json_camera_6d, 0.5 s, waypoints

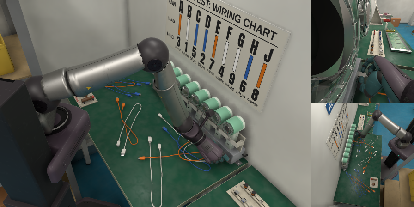R 276 215 1099, 52 42 75, 47 59 -65, 4, tips 17 33 106, 21 59 108, 7 45 63, -10 43 55, -22 42 51. Base. Camera 901, 1 -75 -66
{"arm": {"position": [0.276, 0.215, 1.099], "rotation": [0.714, -0.692, -0.107, 0.474, 0.590, -0.654], "gripper": 0.004, "thumb": [0.017, 0.033, 0.106], "index": [0.021, 0.059, 0.108], "middle": [0.007, 0.045, 0.063], "ring": [-0.010, 0.043, 0.055], "little": [-0.022, 0.042, 0.051]}, "base": [0.000, 0.000, 0.000]}

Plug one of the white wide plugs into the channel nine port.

{"arm": {"position": [0.277, 0.214, 1.100], "rotation": [0.713, -0.693, -0.106, 0.475, 0.589, -0.654], "gripper": 0.018, "thumb": [0.017, 0.024, 0.107], "index": [0.016, 0.070, 0.108], "middle": [0.007, 0.044, 0.069], "ring": [-0.010, 0.041, 0.059], "little": [-0.022, 0.041, 0.054]}, "base": [0.000, 0.000, 0.000]}
